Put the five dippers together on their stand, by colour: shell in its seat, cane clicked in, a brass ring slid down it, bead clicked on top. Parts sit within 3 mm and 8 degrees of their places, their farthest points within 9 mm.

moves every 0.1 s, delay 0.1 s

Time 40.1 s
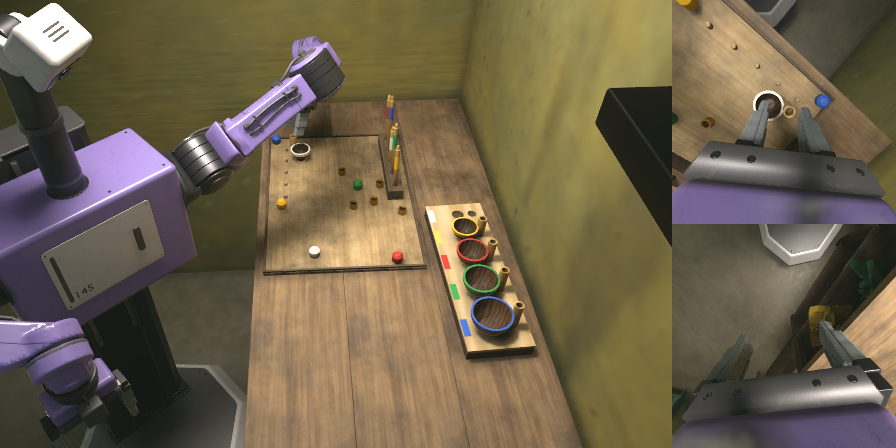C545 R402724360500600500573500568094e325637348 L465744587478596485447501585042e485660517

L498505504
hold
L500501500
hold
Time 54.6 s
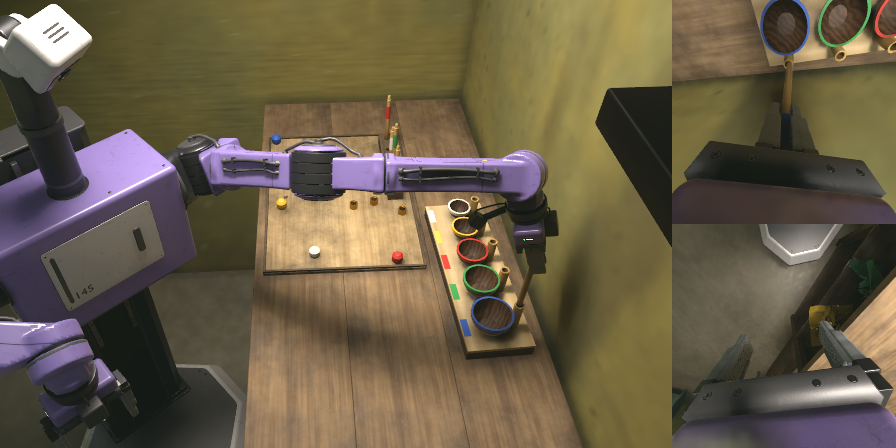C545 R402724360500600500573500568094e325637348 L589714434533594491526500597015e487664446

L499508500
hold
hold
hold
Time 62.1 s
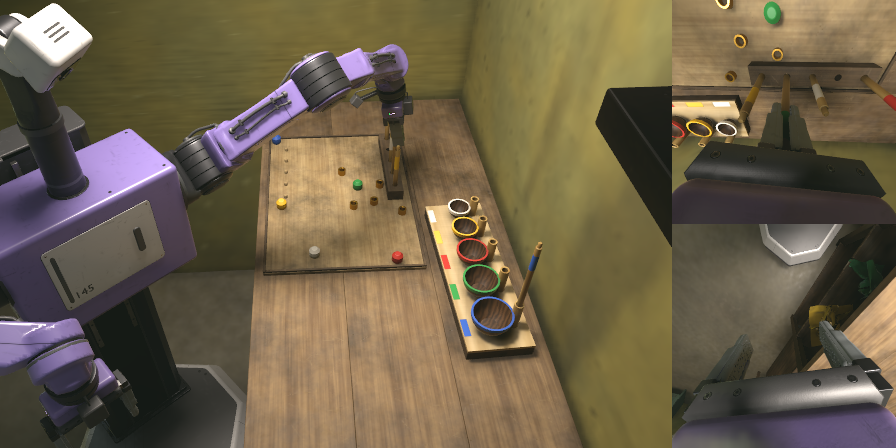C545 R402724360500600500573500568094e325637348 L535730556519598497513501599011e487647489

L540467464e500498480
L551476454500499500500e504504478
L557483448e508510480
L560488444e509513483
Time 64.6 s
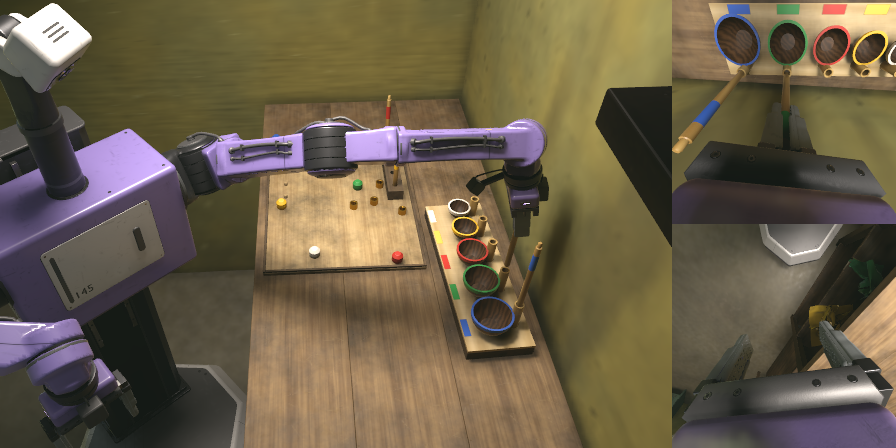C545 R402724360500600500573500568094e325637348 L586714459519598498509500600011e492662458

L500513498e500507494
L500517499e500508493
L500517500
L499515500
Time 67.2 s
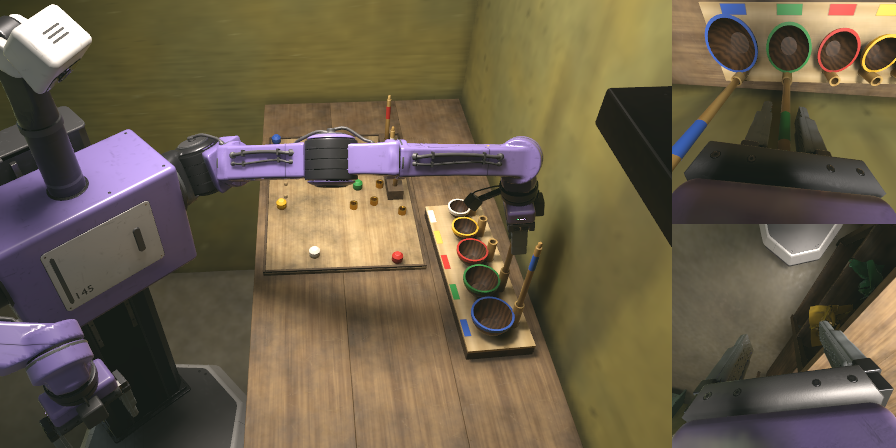C545 R402724360500600500573500568094e325637348 L586723458518598498508501600034e492666456

L487457500e488477495
L475460500
L465471502501499500500
L460484510501498500500
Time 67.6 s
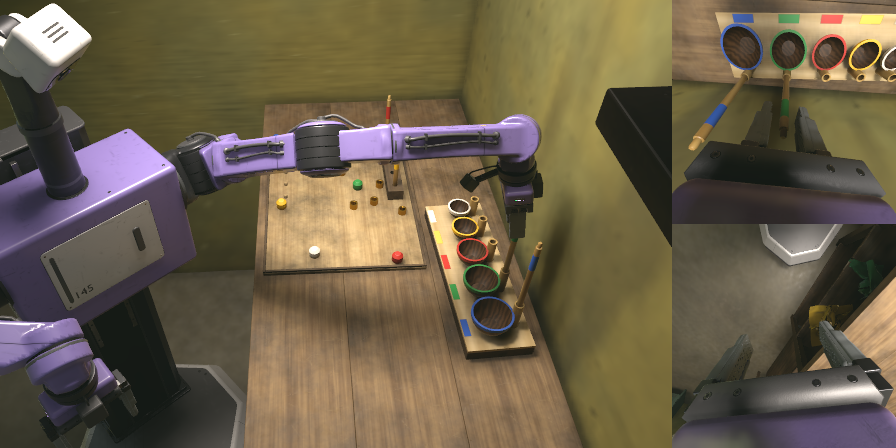C545 R402724360500600500573500568094e325637348 L581710459519598498508501600034e489659455

L459493520501497500500
L460498539500496500500e473476486
L461502557500496501500e480480495
L465503571500495501500e489483505
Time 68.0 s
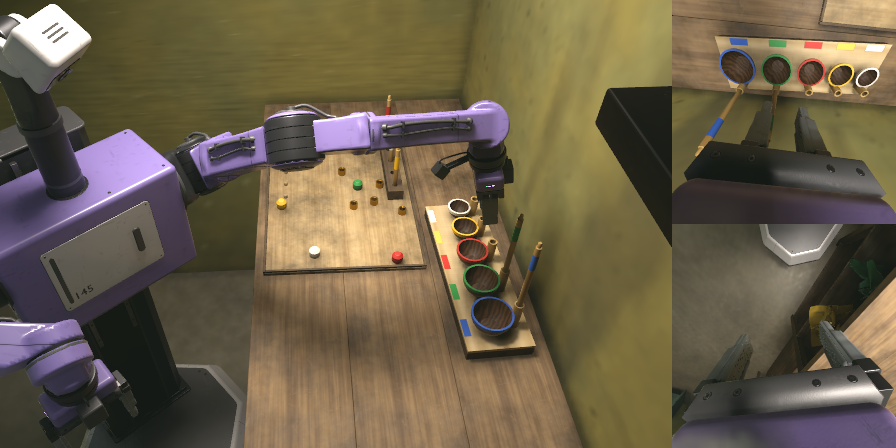C545 R402724360500600500573500568094e325637348 L568707466520598499505500600034e477648447

L468503577500495501500e496485513
L471503580500495501500e502488520
L473503580500495500500
L475503581501495500500
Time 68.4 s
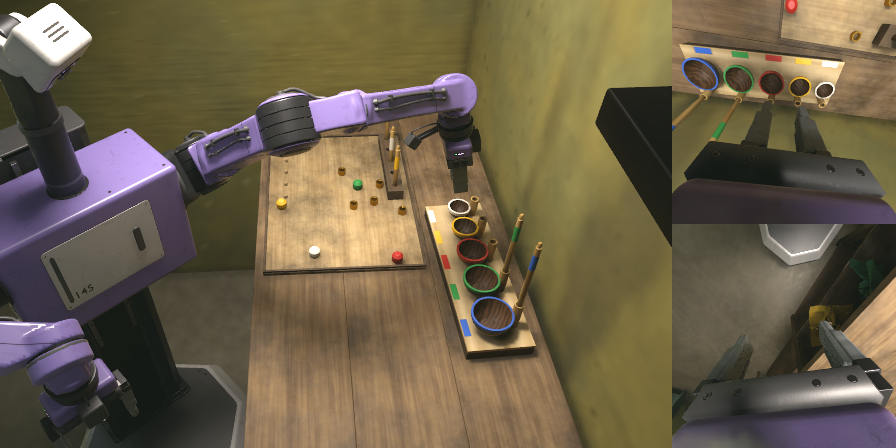C545 R402724360500600500573500568094e326637348 L558708492519598499499501600034e475643450

L477504581501495500500e511494534
L478504581501494501500e514497538
L479503581500494501500e514500541
L479503581500494500500e514501545
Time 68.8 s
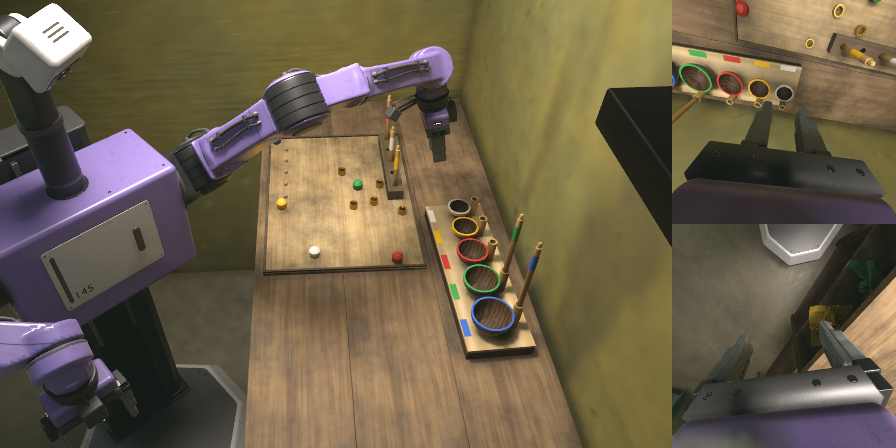C545 R402724360500600500573500568094e325637348 L550709519519598501493501600034e478640461

L480503582501495500500e513504549
L480504582501495500500e511506552
L480504582501495500500e509509555
L480505581501494500500e507512557
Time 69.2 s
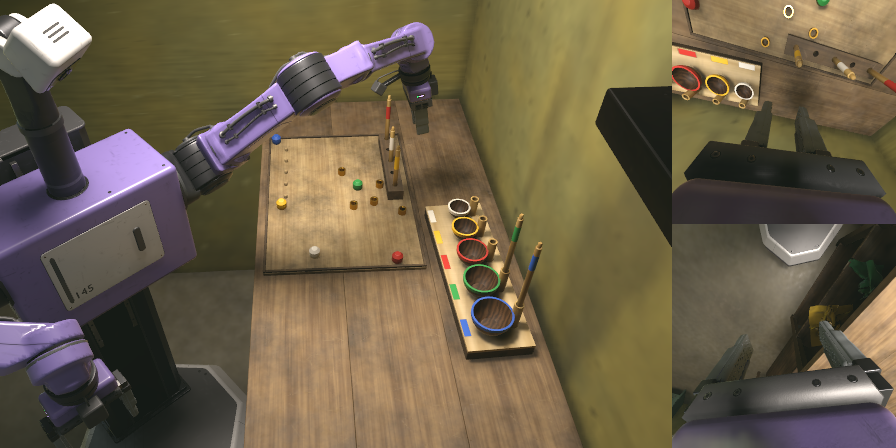C545 R402724360500600500573500568094e325637348 L544710546519598502487501599034e483641477

L480506581501494500500e504516560
L481507581501495500500e501521563
L481509580501496500500e497526565
L483511572501497499500e496529560
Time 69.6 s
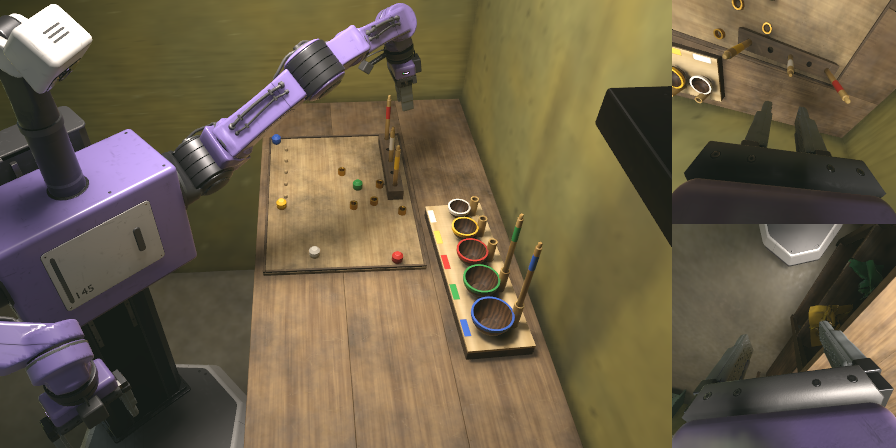C545 R402724360500600500573500568094e325637348 L537712573518598503481501598034e484646498

L485513562e497533551
L490512543e499528535
L495510526501499500500
L499507512
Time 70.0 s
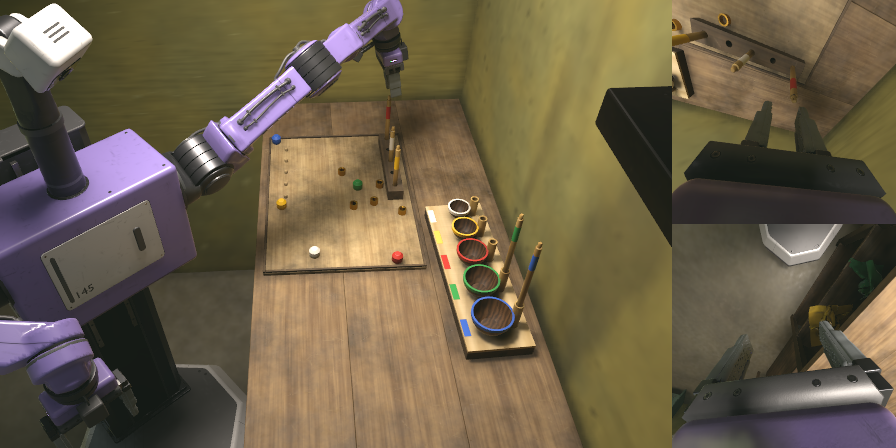C545 R402724360500600500573500568094e325637348 L532716593518598503479501598034e483656516

L500504505
hold
hold
hold
L500500500
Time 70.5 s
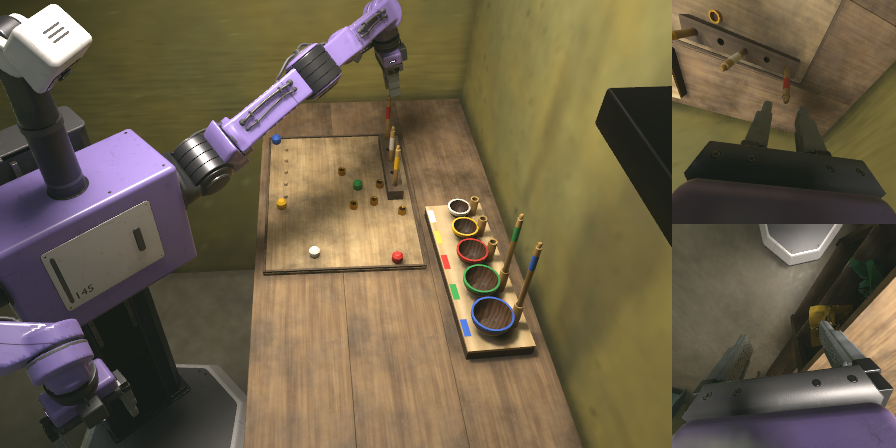C545 R402724360500600500573500568094e325637348 L532718595518598504479500598034e483659518

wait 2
L499506500
L499514500
L500529500
L500540500
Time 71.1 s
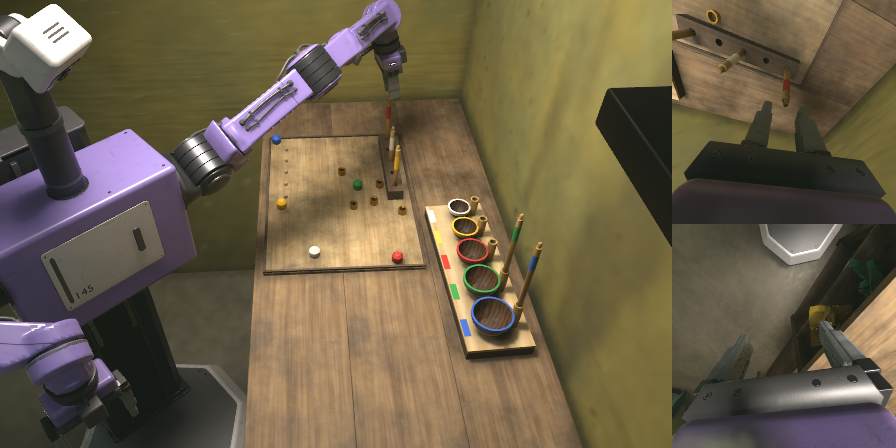C545 R402724360500600500573500568094e325637348 L532720595518598504479500598034e483659518

L500549500
L500549501
L499542500
L500530500
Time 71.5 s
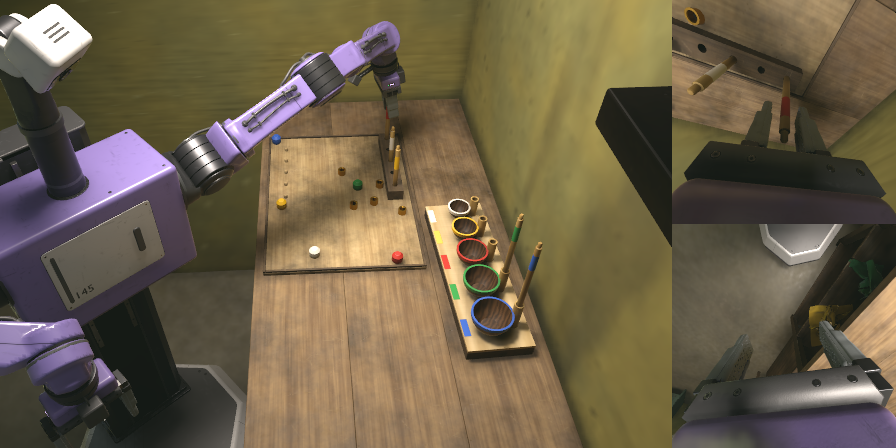C545 R402724360500600500573500568094e325637348 L532736595518598504479500598034e485664519

L499517500
L500507500500500500466
hold
hold
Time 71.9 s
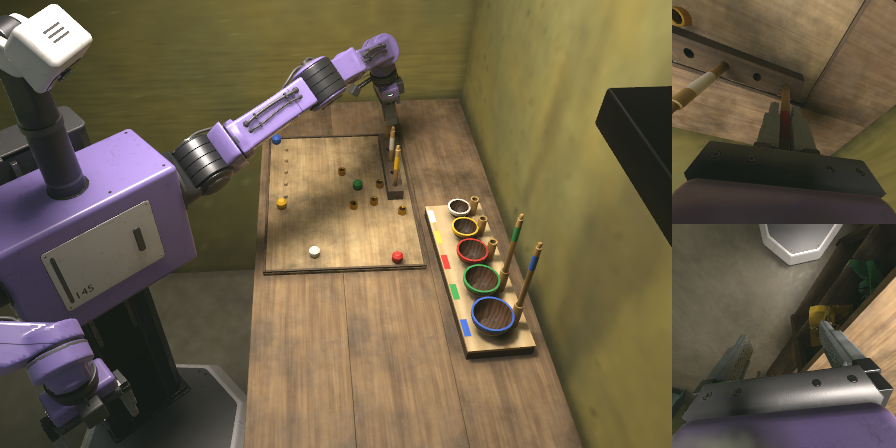C545 R402724360500600500573500568094e325637348 L532742595518598504479500598011e486667520

hold
L500498500
L500492500
L500483499
L500470498
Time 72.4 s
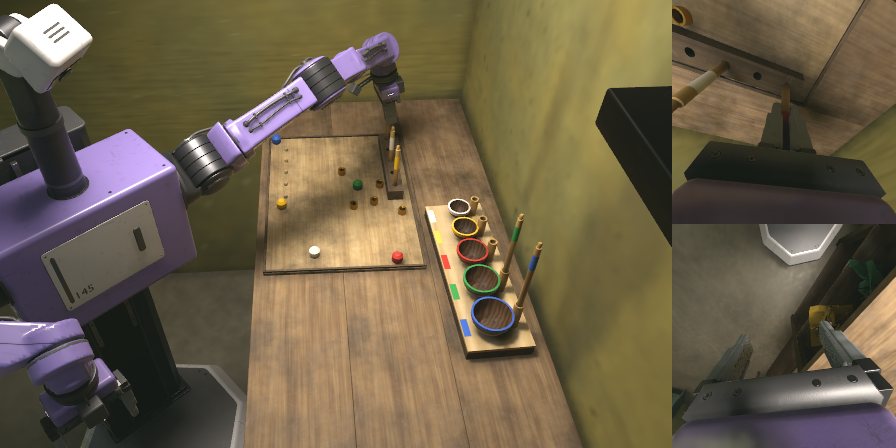C545 R402724360500600500573500568094e325637348 L532741595518598504478500598011e485667520

L501460495e499484491
L507457484e501479482
L513460470e504476472
L522467453e507474460
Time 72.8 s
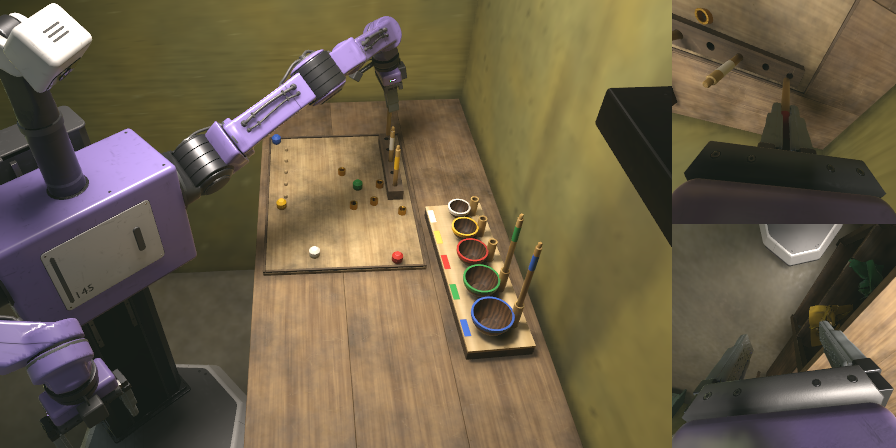C545 R402724360500600500573500568094e325637348 L533728592519598504478500598011e485662517

L527475440e508475452
L531482431499499500500e508478447
L532488427
L533492426
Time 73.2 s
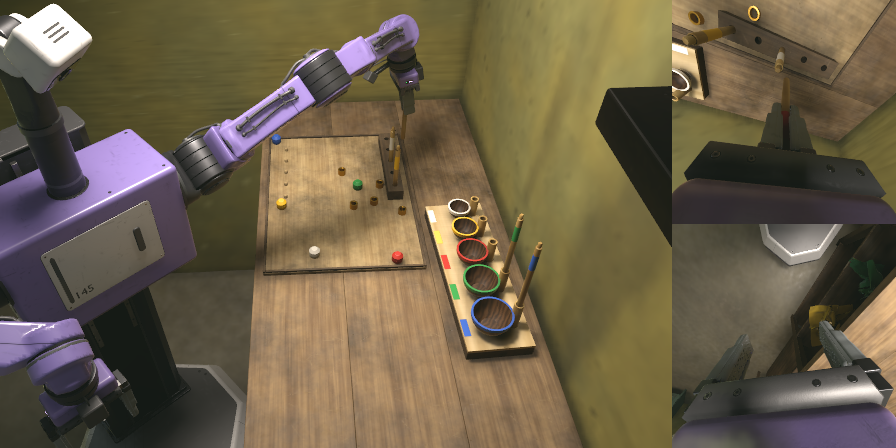C545 R402724360500600500573500568094e325637348 L542720573519598504478500597011e488653502

L533494426
L534494427500499500500e503496453
L534494427e501499454
L533494427e500501458
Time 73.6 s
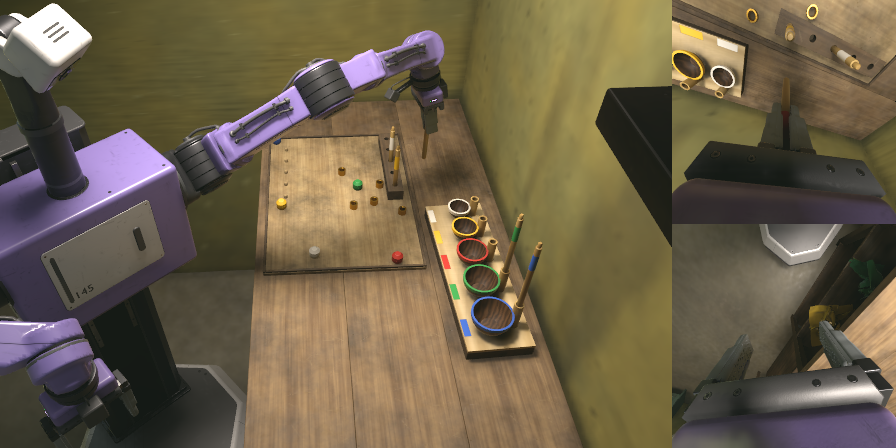C545 R402724360500600500573500568094e325637348 L554718548519598505477500597011e489649486

L533494426499499500500e499503462
L533494427e499505466
L533494427499499500500e499507470
L533495428e500509473
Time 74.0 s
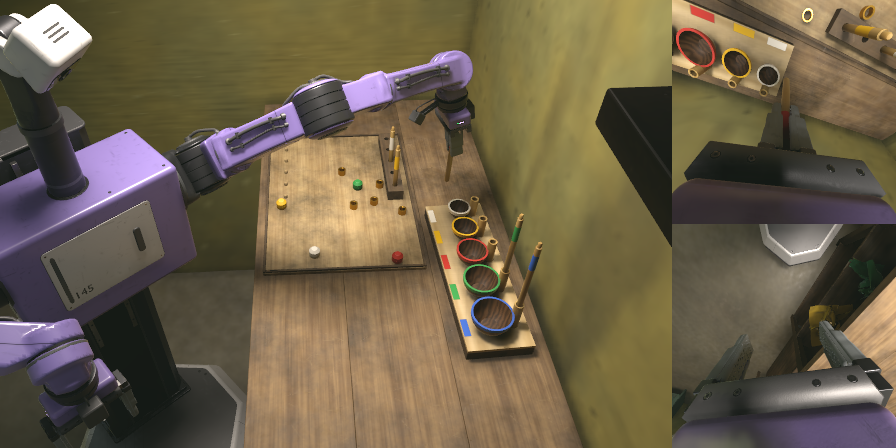C545 R402724360500600500573500568094e325637348 L565716524518598505476500597011e489650472

L533495427500499500500e501511477
L533496427e503514481
L532499428e505516486
L529504437e507519490
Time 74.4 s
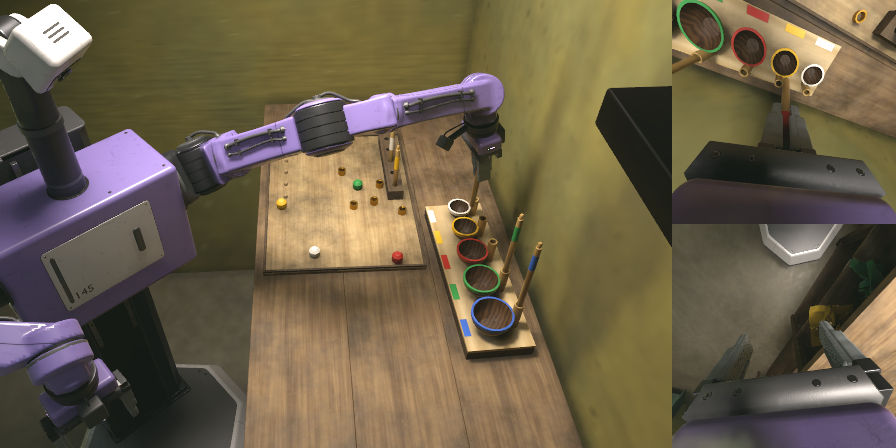C545 R402724360500600500573500568094e325637348 L576715499518598505475500597011e489654463

L524508448e508519494
L516510465
L509510480499499500500
L504508491
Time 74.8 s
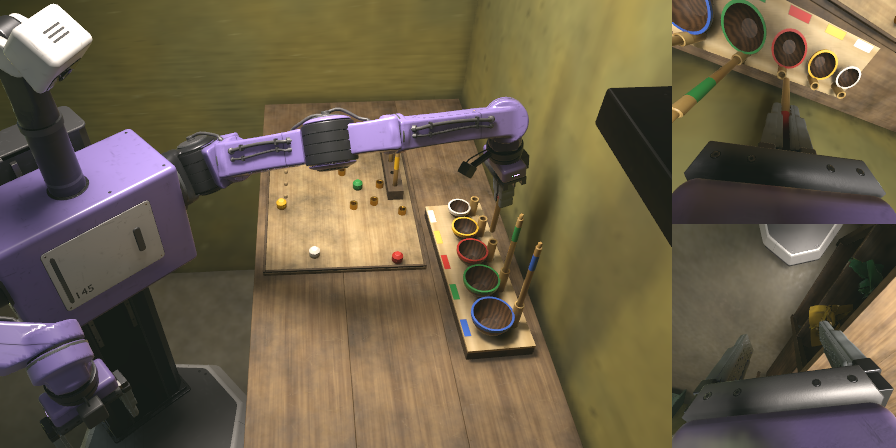C545 R402724360500600500573500568094e325637348 L583717483518598505475500597011e491660461

hold
L501502500
L500501500
hold
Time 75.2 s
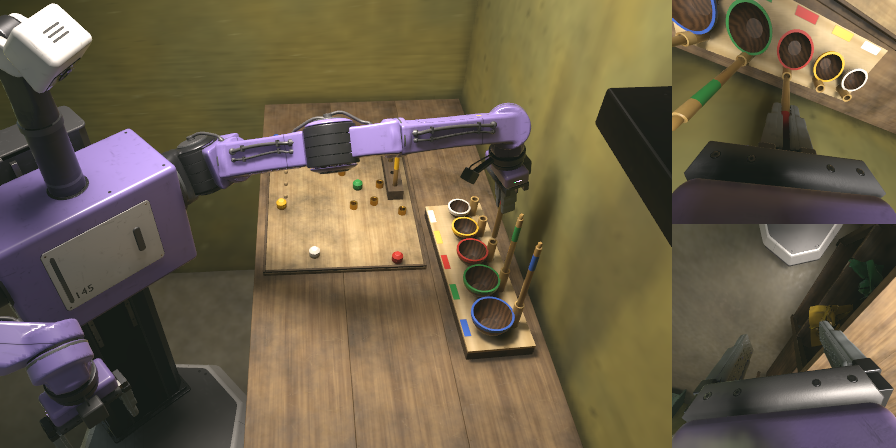C545 R402724360500600500573500568094e325637348 L584719482518598505474500596011e492661461

hold
hold
L500503501
L500507501
L500513501
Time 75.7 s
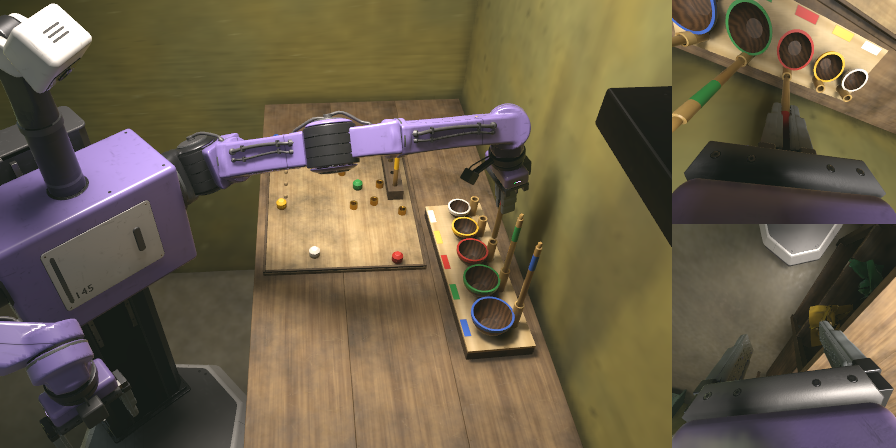C545 R402724360500600500573500568094e325637348 L584719482518598505474500596011e492662461

L500516500
L500516500
L500513500
hold
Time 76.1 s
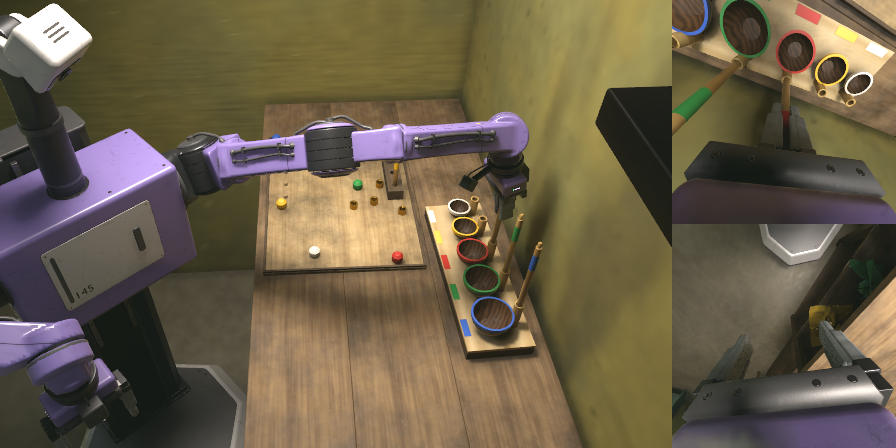C545 R402724360500600500573500568094e325637348 L584724482518598505474500596011e493663460

L500504500
hold
hold
hold
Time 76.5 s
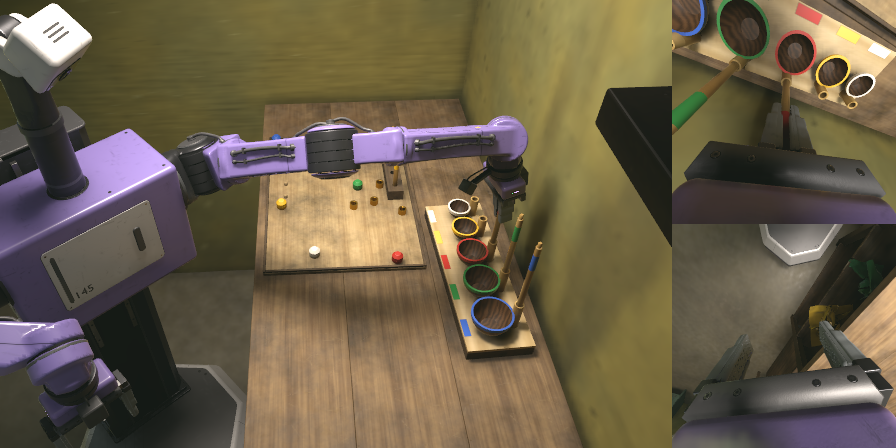C545 R402724360500600500573500568094e325637348 L584726482518598505474500596011e493664460

L500502500
L500506500
L500511501
L500514501
L501514500
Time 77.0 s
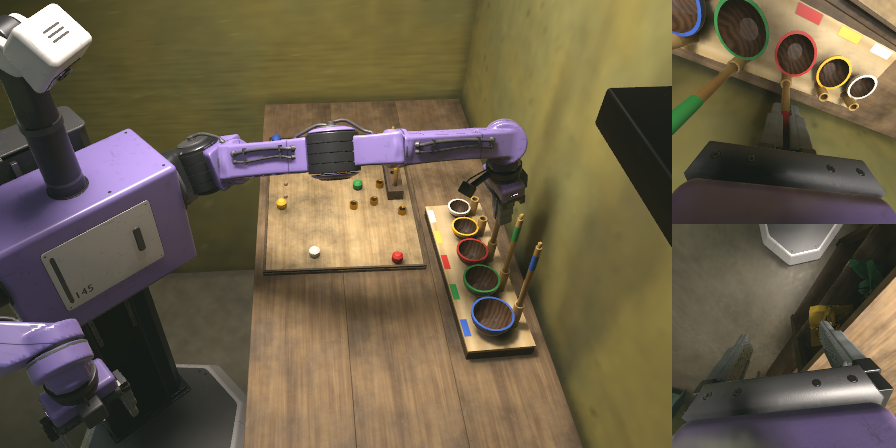C545 R402724360500600500573500568094e325637348 L584728482518598505474500596011e493665460

L501516500500500500500
hold
hold
hold
L501508501500500501523
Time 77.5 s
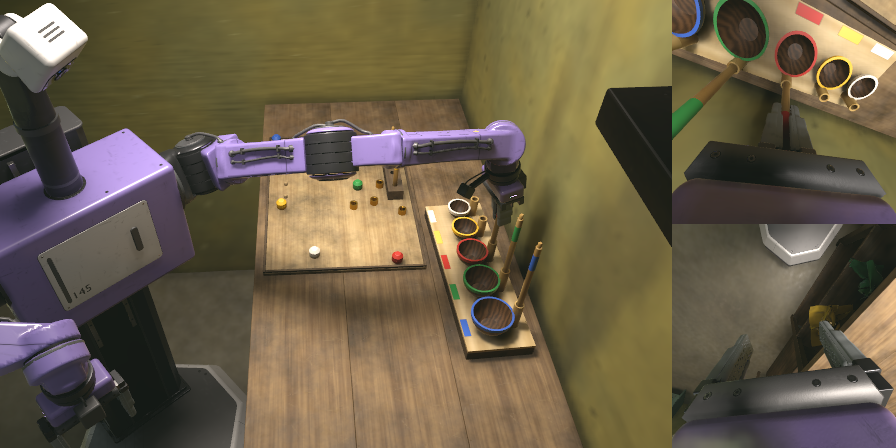C545 R401724360501600500573500568094e326637348 L584728482519598505474500597011e493665460

L501500501e498499497
L501491501e498496498
L501480501e497492500
L500458500e495485506
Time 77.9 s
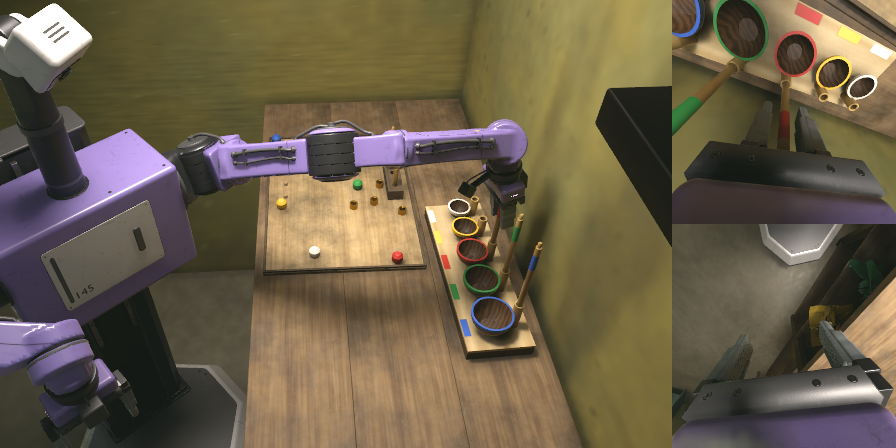C545 R403724360500600500573500568094e325637348 L584727482517598505474500597034e493665459

L498442500e494479512
L495440505500499499500e494477512
L491449512500498500500e492478509
L481466526500495500500
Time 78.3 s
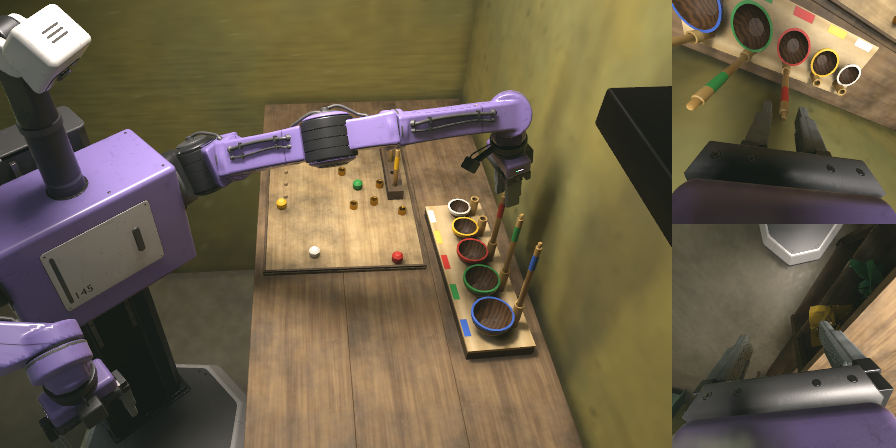C545 R402724360500600500573500568094e325637348 L583710482518598505474500596034e491659462

L470480539500492500500
L458494552500489500500
L451504561500487500500e482478491
L447512565500486500500e485483493
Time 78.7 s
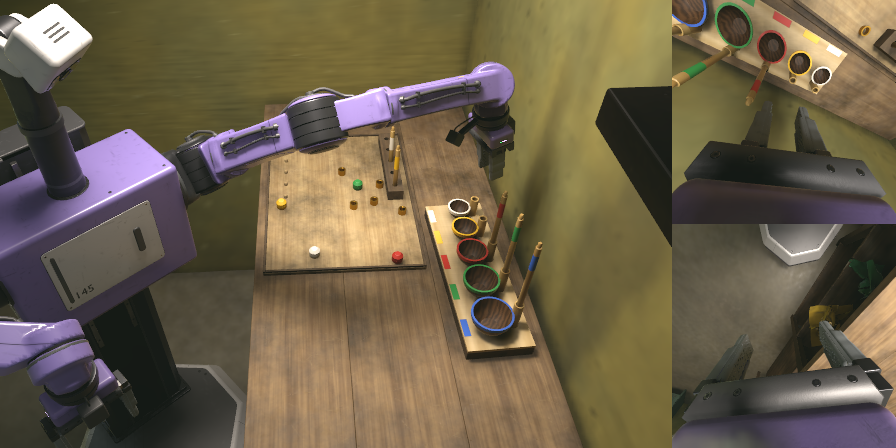C545 R402724360500600500573500568094e325637348 L573703495518598506465500594034e486650461

L447516567500485500500e490488497
L447517567500484500500e494490503
L447517567500484501500e498493508
L446517567501484501500e501495513
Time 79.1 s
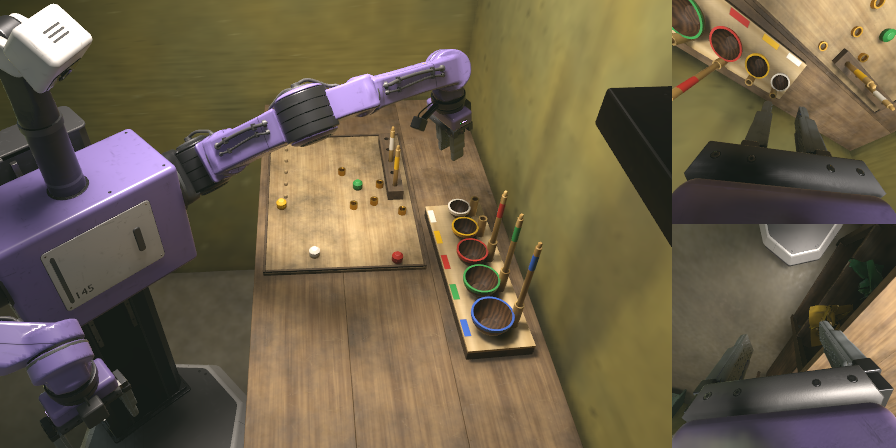C545 R402724360500600500573500568094e325637348 L556708518517598509449501586034e482645460

L447519566501485501500e504497517
L453522560501487501500e506500519
L460525550501490500500e508503519
L473523534e507505514
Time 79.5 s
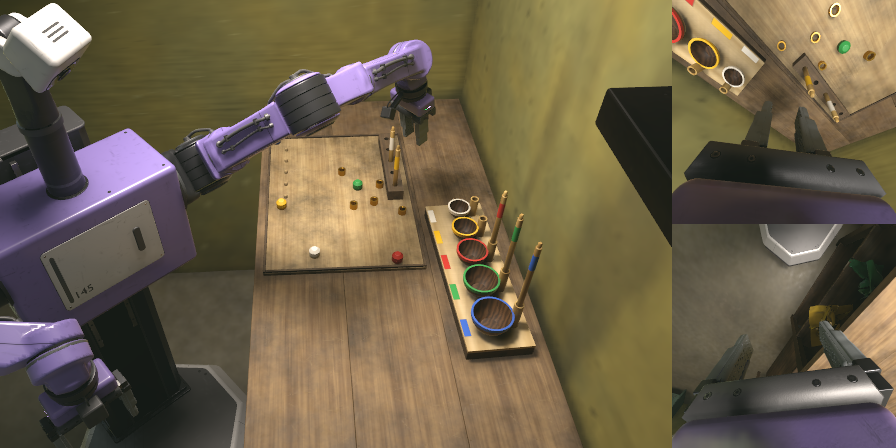C545 R402724360500600500573500568094e325637348 L539714539515598512436501577034e482643465

L484519519
L493513509
hold
L500504501
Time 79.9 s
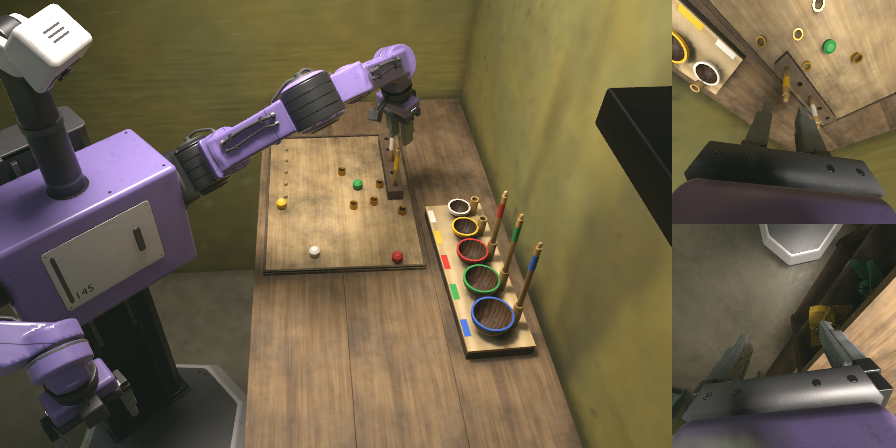C545 R402724360500600500573500568094e325637348 L534721546515598513433500574034e484645469

hold
hold
hold
L500506499
L499514499
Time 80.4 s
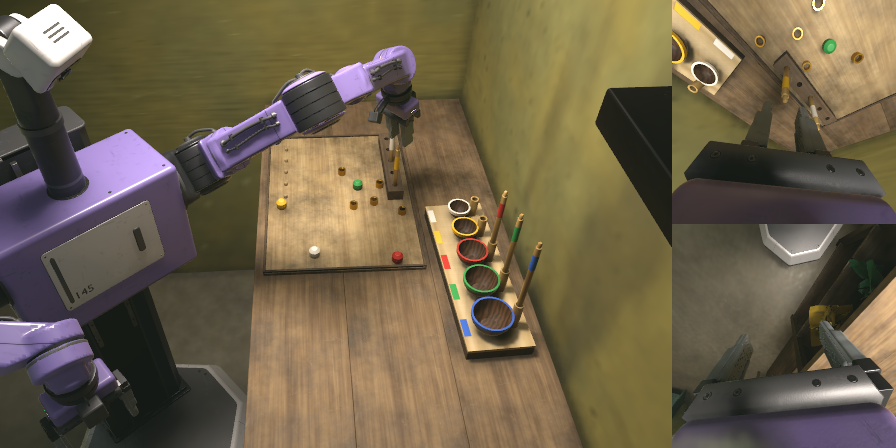C545 R402724360500600500573500568094e325637348 L534721546515598513433500574034e485645469

L499529499
L500541500e512515504
L500549500e514519506
L500551500e514520507
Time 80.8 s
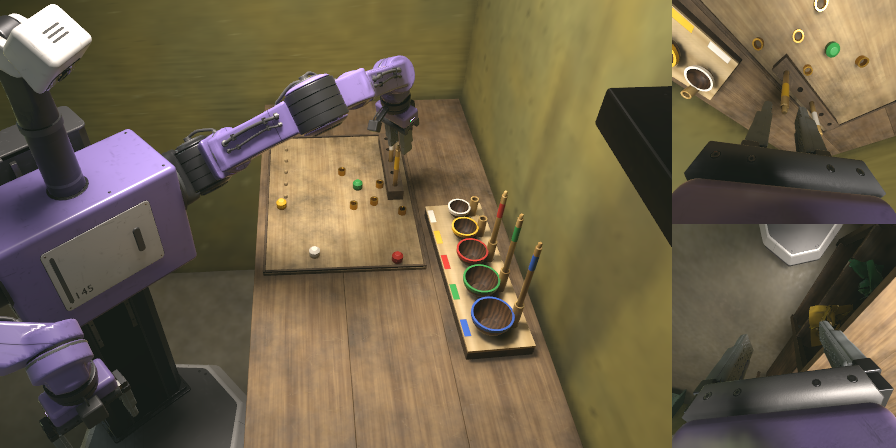C545 R402724360500600500573500568094e325637348 L534729546515598513433500574034e487647470

L500542499e511516507
L499531499e508512506
L500517499
L499508499500500500466
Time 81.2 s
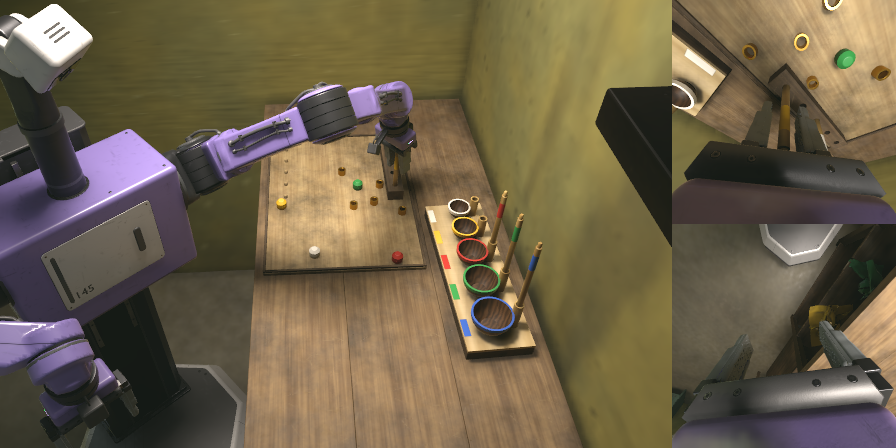C545 R402724360500600500573500568094e325637348 L534744546515598513433500574034e491653472

L500502500
hold
hold
L500498500
L500491500
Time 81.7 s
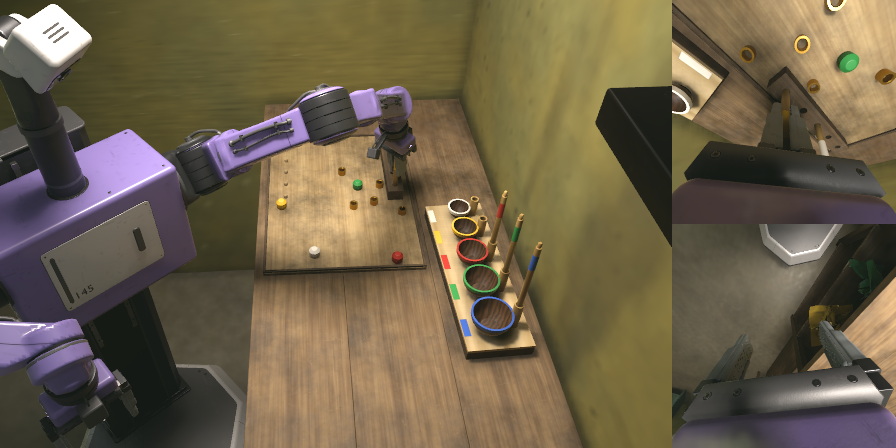C545 R402724360500600500573500568094e325637348 L534746545515598513433500574011e491654472

L500481500
L502470498
L506464494
L518463484500499500500e493492486
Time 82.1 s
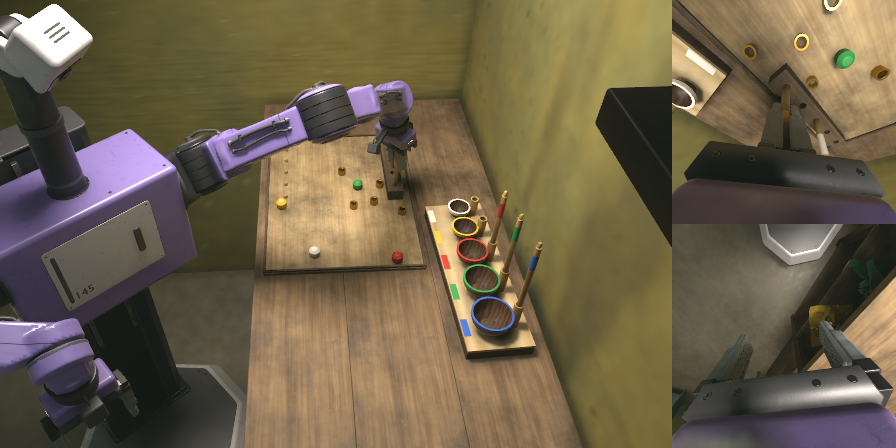C545 R402724360500600500573500568094e325637348 L534741545515598513433500574011e490652471

L532467470e495497482
L546472458500498500500e498504480
L555477450e500508482
L560480445500498500500e503512486
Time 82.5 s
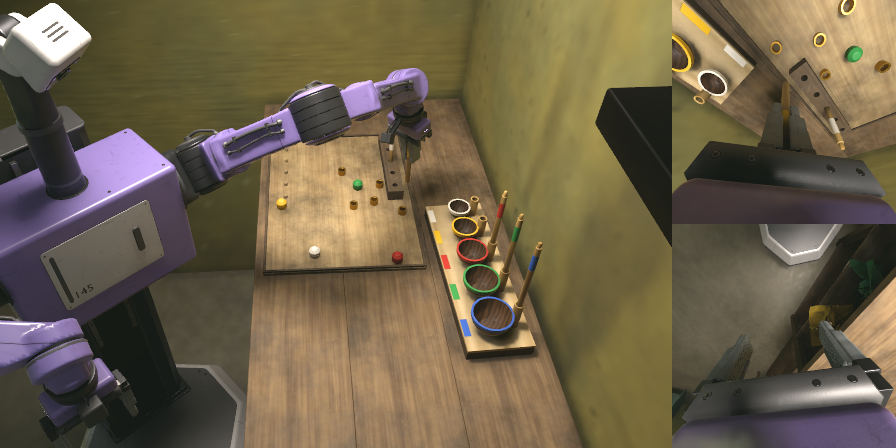C545 R402724360500600500573500568094e325637348 L543730537514598513432500574011e488650466

L561481444499498500500e506514492
L562482443499498499500e509516498
L561483445499498499500e512519505
L555490449500498499500
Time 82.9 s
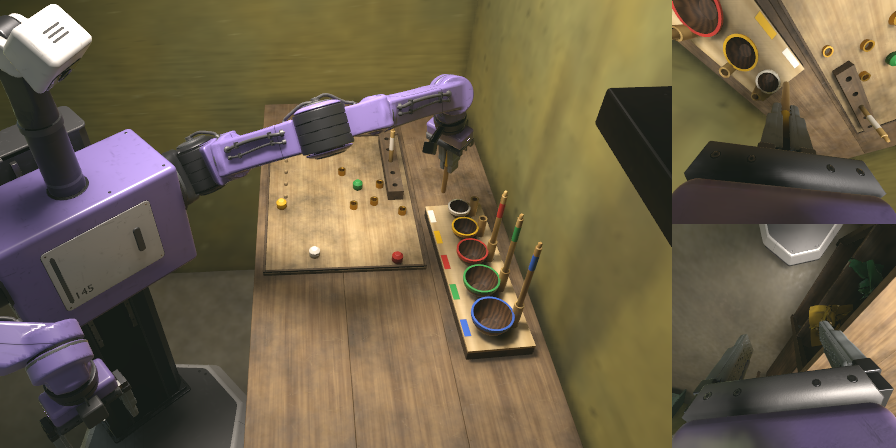C545 R402724360500600500573500568094e325637348 L563723519513598513431500572011e489654462

L547497457
L533505470
L519509483
L508509493
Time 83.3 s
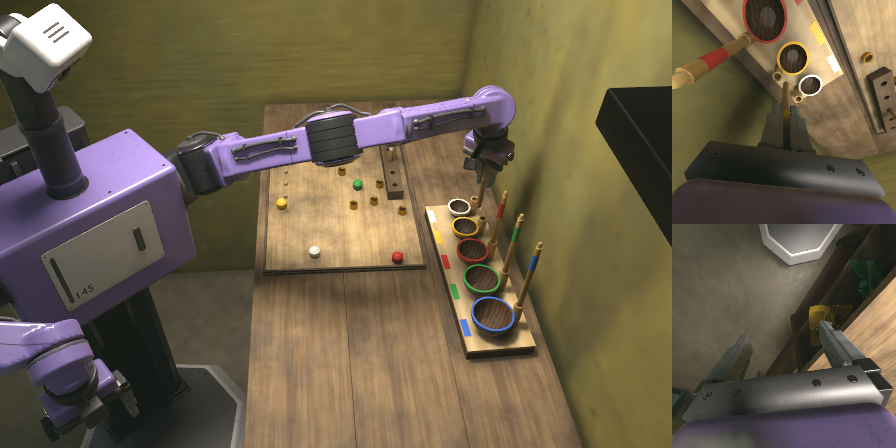C545 R402724360500600500573500568094e325637348 L579721504513598514429499571011e494662466

L503506498
L501503499
hold
L500501500
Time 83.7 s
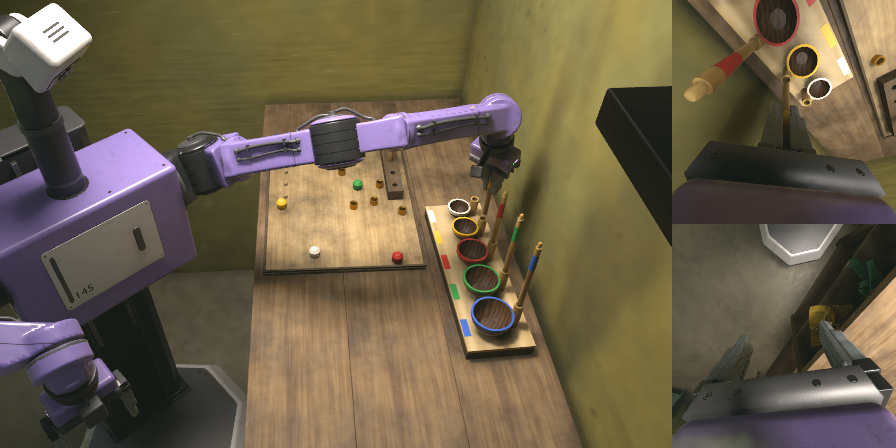C545 R402724360500600500573500568094e325637348 L581723502514598514429500571011e495664467

hold
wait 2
L500503501
L499507501
L499513501
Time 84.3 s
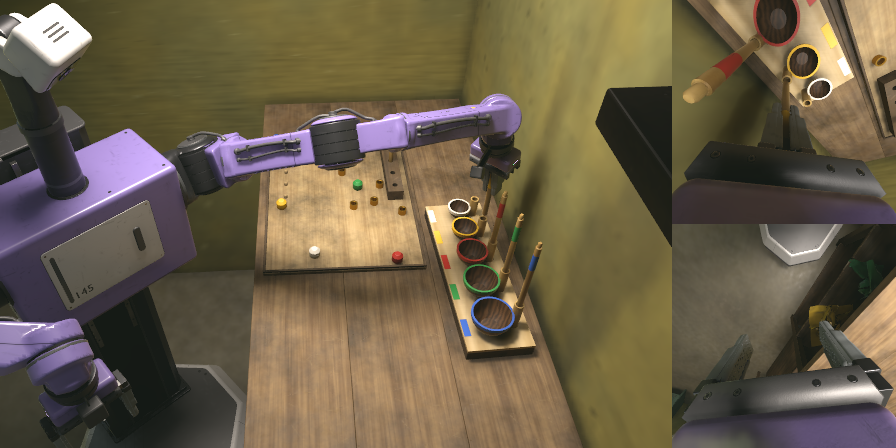C545 R402724360500600500573500568094e325637348 L581724502514598514429500571011e495664466

L499516501
L500516500
L500513500
L500508500
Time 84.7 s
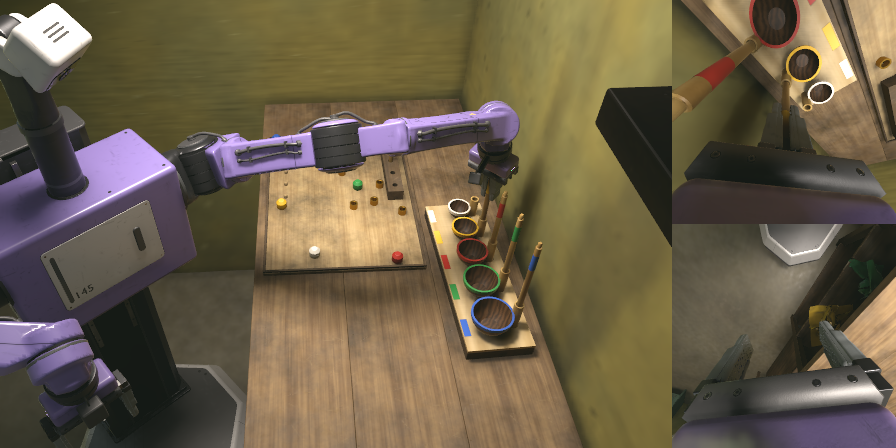C545 R402724360500600500573500568094e325637348 L581729502514598514429500571011e495666466

hold
hold
hold
L500503500
L500506500
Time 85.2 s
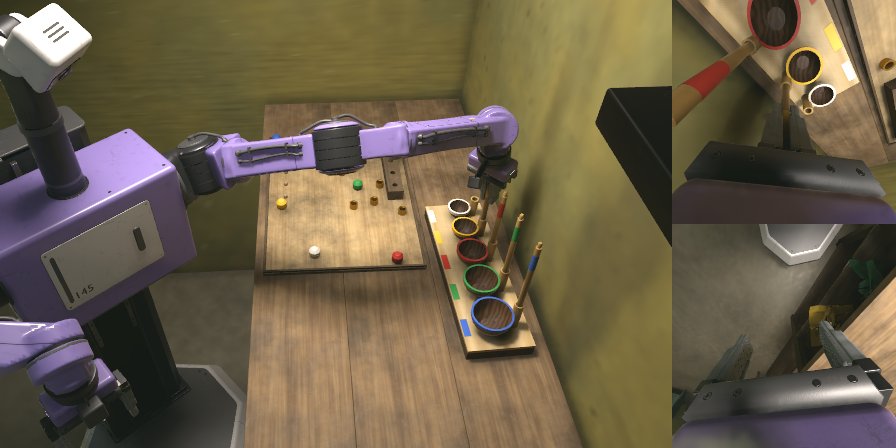C545 R402724360500600500573500568094e325637348 L581731502514598514429500571011e495667466

L500511501
L500514501
L501514501
L501517501
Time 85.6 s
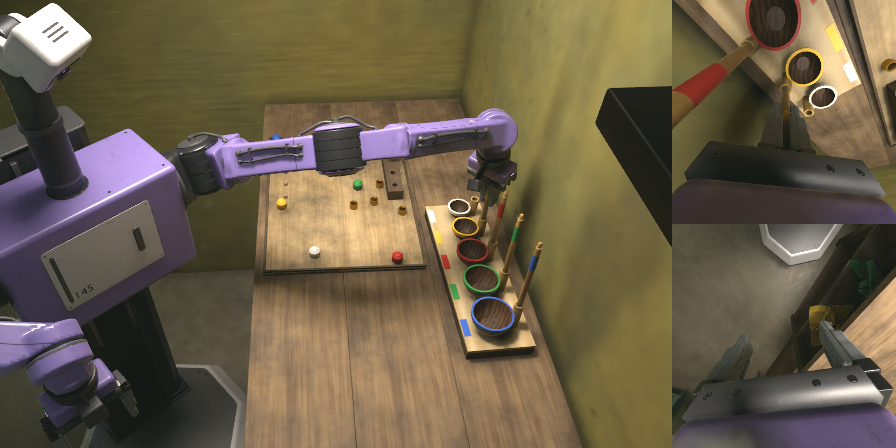C545 R402724360500600500573500568094e325637348 L581732502514598514429501571011e496667466

hold
hold
hold
hold
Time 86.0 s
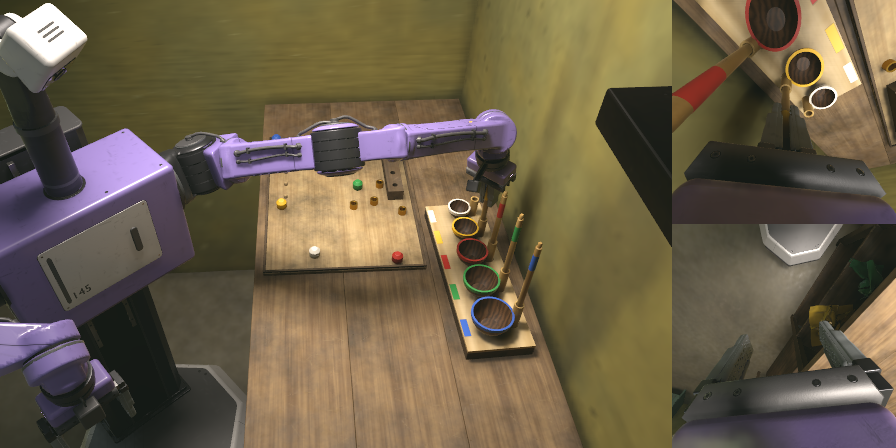C545 R401724360501600500573500568094e326637348 L581733502515598514429501571011e496668466

L501509501500499501523
L501502501e499500497
L501493501e498497497
L501483501e498493499
